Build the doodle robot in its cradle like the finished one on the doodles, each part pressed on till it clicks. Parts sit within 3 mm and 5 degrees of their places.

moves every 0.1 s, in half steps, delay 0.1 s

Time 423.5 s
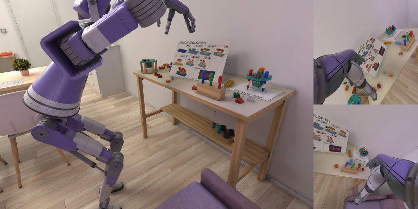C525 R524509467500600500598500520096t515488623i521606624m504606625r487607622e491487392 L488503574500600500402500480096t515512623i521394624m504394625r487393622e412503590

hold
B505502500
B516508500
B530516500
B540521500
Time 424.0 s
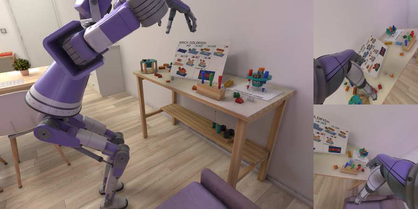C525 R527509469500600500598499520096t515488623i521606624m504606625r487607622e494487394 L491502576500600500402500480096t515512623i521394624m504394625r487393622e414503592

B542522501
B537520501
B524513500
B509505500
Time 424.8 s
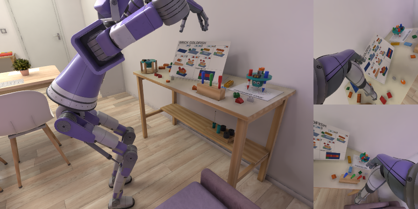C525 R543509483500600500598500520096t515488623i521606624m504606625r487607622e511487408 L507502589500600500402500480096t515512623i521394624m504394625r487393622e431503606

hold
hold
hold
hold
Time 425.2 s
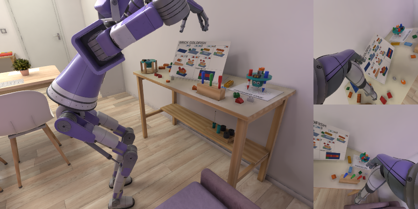C525 R543509483500600500598500520096t515488623i521606624m504606625r487607622e511487408 L507503589500600500402500480096t515512623i521394624m504394625r487393622e431503606

Li501500500r500511501
Li502500500m501500500r500542494
Li502500500m502500500r502563467
Lr503549448
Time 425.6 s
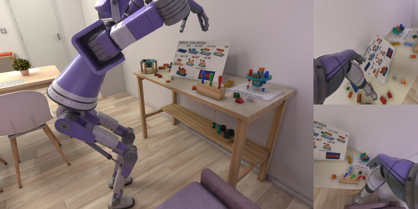C525 R543509483500600500598500520096t515488623i521606624m504606625r487607622e511487408 L508503590500600500402500480096t515512623i523395624m505394625r487425619e431503606

Lr502521457
Lr501502478
Lr500500492
Li500502501
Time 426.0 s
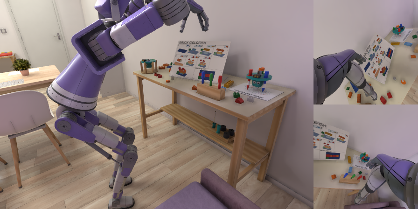C525 R543509483500600500598500520096t515488623i521606624m504606625r487607622e511487408 L508503590500600500402500480096t515512623i523394624m506394625r490460568e431503606

R501500486500504500500 L503514497t500494501i500509501m500506500
R501500464500510500500 L509536492t500489501i500514501m500512500
R504500439500516500500 L514562486t500488501i501512500m500512500
R506500417500522500500 L520584482t500487500i501510500m500512500
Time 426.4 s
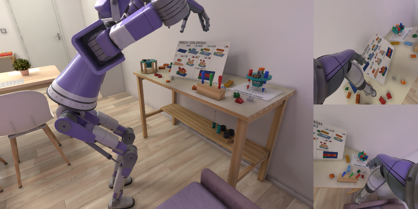C525 R543509480500600500599500516096t515488623i521606624m504606625r487607622e510488405 L508506589500600500402500480089t515506624i523404626m506400625r490460566e430504606

R506500404500526500500 L521596481500498500500t500488500i500511500m500512500
R506500401500528500500 L521600481t500487500i500511500m500512500
R505498400500526500500 L521602481t500488500i500511500m500512500
R506498399499526502500 L522604479t500489500i500510500m500512500
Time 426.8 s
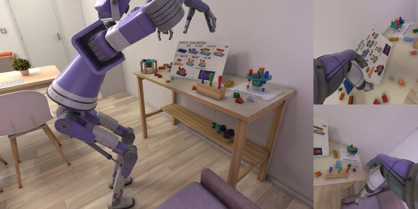C525 R545509458500600501600500496096t515488623i521606624m504606625r487607622e504491393 L513529584499600500402500479054t515488624i524420626m506418625r490460566e427510607

R506500401499528502500e461512450 L521600481t500491500i500506500m500505500
R507500400500528500500 L521600481498498499500t500498500i500504500m500505500
R506500401498526499500 L521600481t500497500
R505500406497526500500 L522600479t500497499i500503499m500503499e517510501
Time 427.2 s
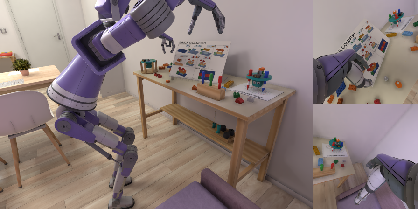C525 R546509436500600501597500476096t515488623i521606624m504606625r487607622e496494381 L518551580500600500402500478037t515480624i524429626m506427625r490460566e427515608

R505500421499522502500 L521598481501498498500t501486497i499507498m500507498r500500498
R504500441500516500500 L521596481t500499500i500499500m501500500r500499500
R502502463500510500500 L517588483t500503501
L513564487500500500500m500497501r500500501
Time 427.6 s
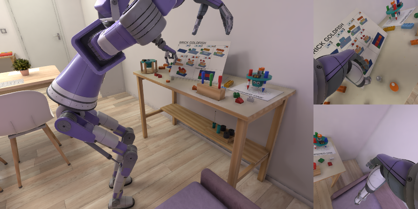C525 R547509420500600501592500462096t515488623i521606624m504606625r487607622e490498375 L523572576500600500403500478027t515473623i523431625m506431625r490460565e431518607

L508536494
hold
L500502500
R500500500
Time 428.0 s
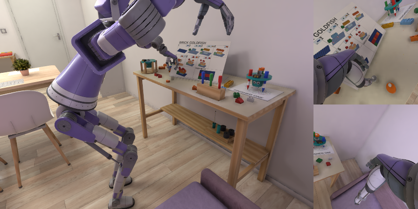C525 R547509420500600500592500461096t515488623i521606624m504606625r487607622e489498374 L524579575500600500403500478033t515477624i524429625m506429625r490460566e435520607

hold
L499514502
L499534502
L500550500
L500554500
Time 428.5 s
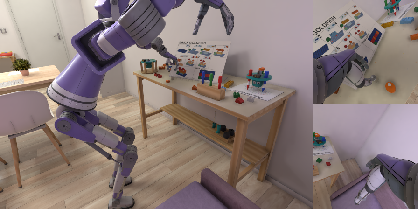C525 R547509420500600500592500461096t515488623i521606624m504606625r487607622e489498374 L524582575500600500403500478033t515477624i524429625m506429625r490460566e435521607

L500548500e508506499
L500538500
L500522500
hold
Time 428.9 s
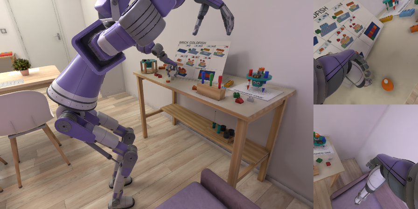C525 R547509420500600500592500461096t515488623i521606624m504606625r487607622e489498374 L524593575500600500403500478033t515477624i524429625m506429625r490460566e437523607

hold
Lt500499500
L500502500t500494500i500505500m500505500
hold
Lt500495500i500505500m500505500
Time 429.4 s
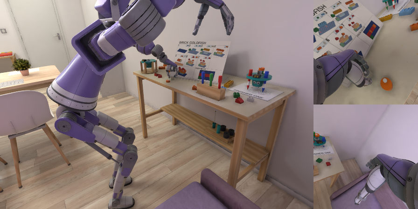C525 R547509420500600500592500461096t515488623i521606624m504606625r487607622e489498374 L524594575500600500403500478030t515475624i524430625m506430625r490460566e437524607

Lt500496500i500505500m500505500
Lt500496500i500505500m500505500
Lt500499500i500503500m500505500
Lt500497499m500501499
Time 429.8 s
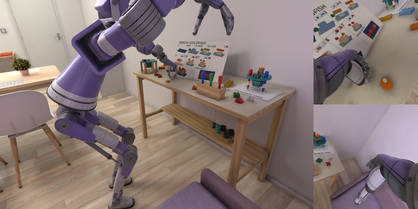C525 R547509420500600500592500461096t515488623i521606624m504606625r487607622e489498374 L524594575500600500403500478019t515471625i524436626m506437626r490460566e437524606

Lt501488497i499505498m500504498r500500498
Lt502481494i498509497m500507497r500500497
Lt502480493i498510496m500508496r500500497
L502496501t502480493i498511496m500509496r500500497
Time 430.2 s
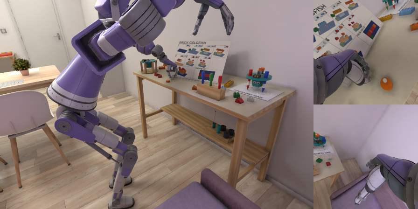C525 R547509420500600500592500461096t515488623i521606624m504606625r487607622e489498374 L524594575500600500403500478016t516469624i524437625m506438625r490460564e437524606

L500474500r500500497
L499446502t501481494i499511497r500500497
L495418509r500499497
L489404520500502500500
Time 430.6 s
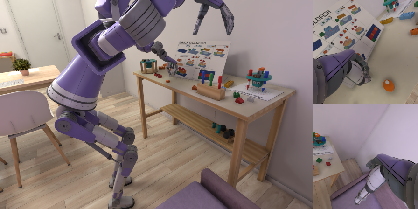C525 R547509420500600500592500461096t515488623i521606624m504606625r487607622e489498374 L524586575500600500403500478016t515468624i524437625m507438625r490460560e436522607

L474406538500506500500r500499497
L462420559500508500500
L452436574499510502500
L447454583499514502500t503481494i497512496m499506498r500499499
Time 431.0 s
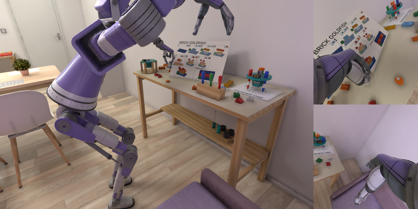C525 R547509420500600500592500461096t515488623i521606624m504606625r487607622e489498374 L519569583501600500402501481015t514468624i525436626m506440624r490459557e424518608

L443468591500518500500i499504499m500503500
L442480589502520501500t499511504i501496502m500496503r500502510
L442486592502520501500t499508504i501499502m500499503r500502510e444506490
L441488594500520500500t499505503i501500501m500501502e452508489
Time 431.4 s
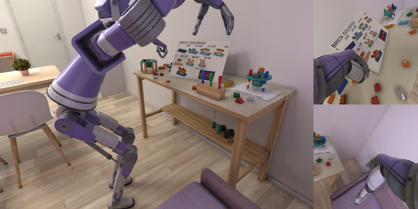C525 R547509420500600500592500461096t515488623i521606624m504606625r487607622e489498374 L505560604500600500400500495000t516458622i523443624m506444624r490460562e408517606

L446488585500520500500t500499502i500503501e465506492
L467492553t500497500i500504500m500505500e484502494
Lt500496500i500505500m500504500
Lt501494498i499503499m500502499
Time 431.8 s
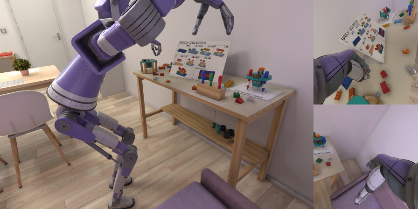C525 R547509420500600500592500461096t515488623i521606624m504606625r487607622e489498374 L496558618501600499400501506000t515460625i524445626m506446625r490460566e400518604

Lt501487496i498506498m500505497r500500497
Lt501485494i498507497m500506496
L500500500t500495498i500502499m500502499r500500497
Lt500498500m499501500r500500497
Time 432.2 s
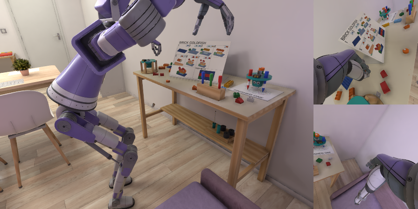C525 R547509420500600500592500461096t515488623i521606624m504606625r487607622e489498374 L496558618500600500400500506000t515455623i523448625m507449624r490460563e401518604

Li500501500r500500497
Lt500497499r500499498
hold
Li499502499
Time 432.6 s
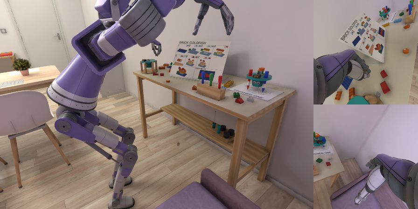C525 R547509420500600500592500461096t515488623i521606624m504606625r487607622e489498374 L496558618500600500400500506000t515456624i524447626m506448625r490459560e401518604

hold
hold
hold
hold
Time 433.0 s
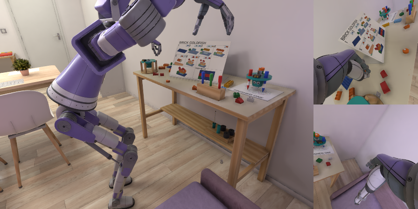C525 R547509420500600500592500461096t515488623i521606624m504606625r487607622e489498374 L496558618500600500400500506000t515457624i523448625m506448625r490459560e401518604

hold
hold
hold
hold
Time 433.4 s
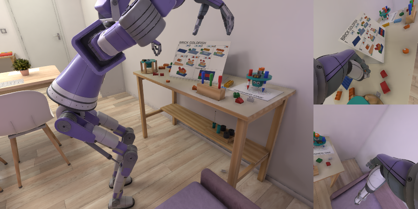C525 R547509420500600500592500461096t515488623i521606624m504606625r487607622e489498374 L496558618500600500400500506000t515457624i523448625m506448625r490459560e401518604

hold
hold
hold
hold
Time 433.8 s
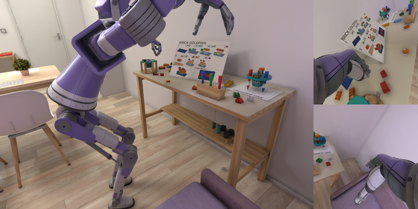C525 R547509420500600500592500461096t515488623i521606624m504606625r487607622e489498374 L496558618500600500400500506000t515457624i523448625m506448625r490459560e401518604

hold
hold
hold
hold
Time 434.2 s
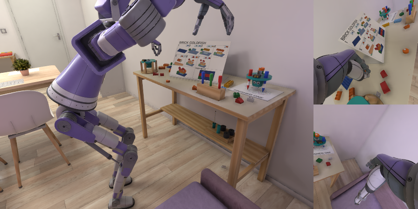C525 R547509420500600500592500461096t515488623i521606624m504606625r487607622e489498374 L496558618500600500400500506000t515457624i523448625m506448625r490459560e401518604

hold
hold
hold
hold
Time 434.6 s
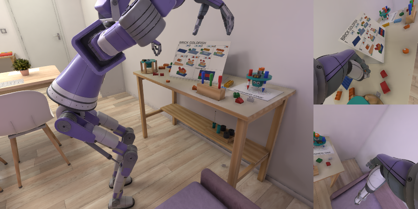C525 R547509420500600500592500461096t515488623i521606624m504606625r487607622e489498374 L496558618500600500400500506000t515457624i523448625m506448625r490459560e401518604

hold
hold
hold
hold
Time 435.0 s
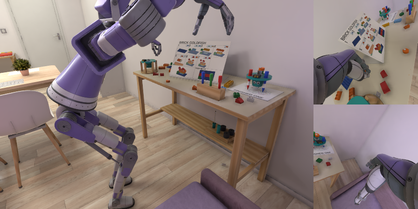C525 R547509420500600500592500461096t515488623i521606624m504606625r487607622e489498374 L496558618500600500400500506000t515457624i523448625m506448625r490459560e401518604

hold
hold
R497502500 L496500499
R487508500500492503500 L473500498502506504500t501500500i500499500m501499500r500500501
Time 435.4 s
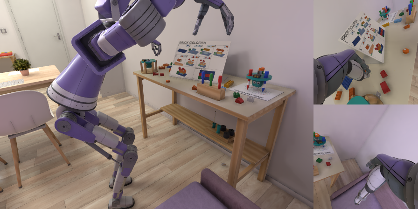C525 R547509420500600500592500461096t515488623i521606624m504606625r487607622e489498374 L496558618500600500400500506000t515457624i523448625m506448625r490459560e401518604

R473518498502484507500 L447500498505514509500t500510501i501490501m501490501r500501503
R458526497501478511500 L421500495509522515500t500521501i502482501m500481501r500501505
R450532498501472514500 L401500491508526519500t500522500i500481500m500481500r500501505
R444536498503470515500 L394500490509528520500e444508474
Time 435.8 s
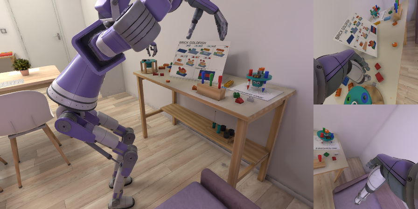C525 R540514419494600500596506473096t515488623i521606624m504606625r487607622e486501371 L482559617492600505402491517021t515470625i525434626m506434626r490460564e394518602

R443536497504470517500 L393500492509530520500e446506471
R444536498503470515500 L393502492509530520500m500498500e446502468
R444536498503468515500 L391502491509528523500e446504465
R443538500503468515500 L388500491509528523500e450502464
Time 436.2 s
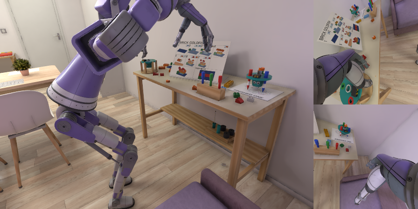C525 R529521419484599500598516493096t515488623i521606624m504606625r487607622e478506365 L461559616481597514409478534039t515480624i524426626m506426625r490460566e382519595

R444538498504470517500 L391500491509530523500e448498460
R443538497504468517500 L390502492511530522500e447496454
R444536498503468515500 L397502493509526520500e449496452
R443536500503468515500 L413500493506522518500e459494458
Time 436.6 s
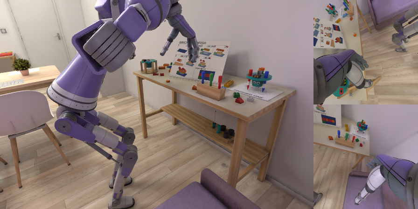C525 R517529418473596497595527517096t515488623i521606624m504606625r487607622e469511361 L438559614471592526423461550040t515481624i524426626m506426625r490460566e370519586

R448534501503472515500 L440500494504516514500e474492471
R459528500503478513500 L470502499502508507500e489496485
R472520500502484507500 L490500500e498498496
R484510500502492504500 Le500502500
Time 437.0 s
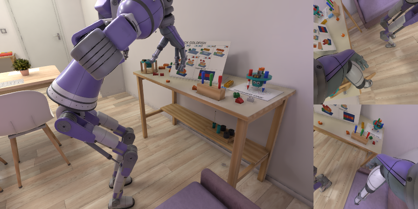C525 R504536418464593492585536538096t515488623i521606624m504606625r487607622e461515359 L423559613466588534433452558040t515481624i524426626m506426625r490460566e364518579

hold
hold
R501500498500500500500
R500500500
R500500500 B500500501
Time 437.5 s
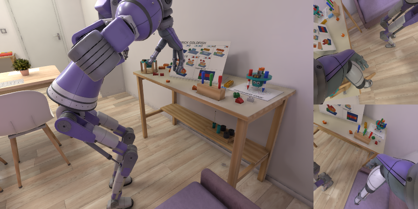C525 R503537418463593492584537540096t515488623i521606624m504606625r487607622e460516358 L423559613466588533433452558040t515481624i524426626m506426625r490460566e364519579

B496497507
B490493519
B483487534
R497500497500500500500 B477482547
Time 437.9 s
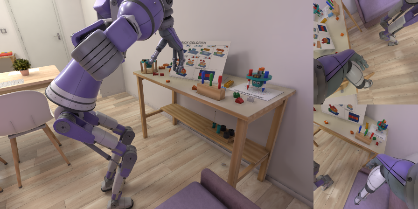C525 R503537419464593490582537543096t515488623i521606624m504606625r487607622e461516358 L416559611464588532431452555040t515481624i524426626m506426625r490460566e360519576

B471478557
B467475566
B465472572
R498500496 B465471573
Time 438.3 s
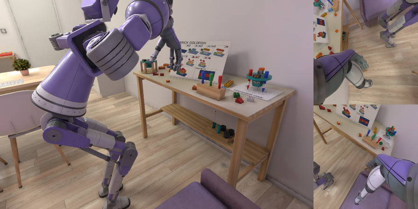C525 R502537423466593484573537557096t515488623i521606624m504606625r487607622e471516356 L382559597460588525423453542040t515481624i524426626m506426625r490460566e335519554

B464470575
B465471572
B469475564
B473478557
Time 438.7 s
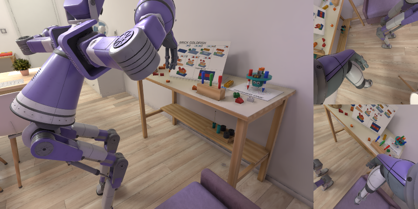C525 R500537427470593477559537572096t515488623i521606624m504606625r487607622e485516356 L345558571455588516415453524040t515481624i524426626m506426625r490460566e308519519

B477482548
B483487535
B490493520
hold
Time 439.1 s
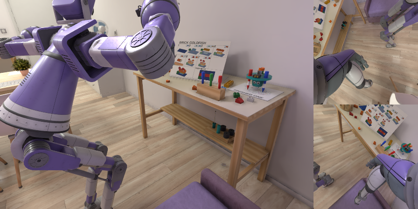C525 R499537430473593473550537579096t515488623i521606624m504606625r487607622e494516357 L327558553454588510413453513040t515481624i524426626m506426625r490460566e295519493

hold
hold
hold
hold
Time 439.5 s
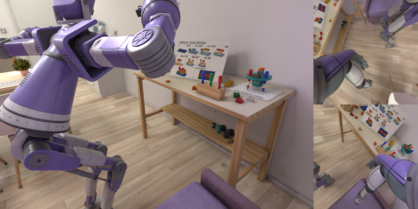C525 R499537431474593473549537579096t515488623i521606624m504606625r487607622e494516357 L326559553453588510413452513040t515481624i524426626m506426625r490460566e295519492

hold
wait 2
Rr500497501
Ri501500500m501500500r500476499
Ri502500500m502500500r501442481
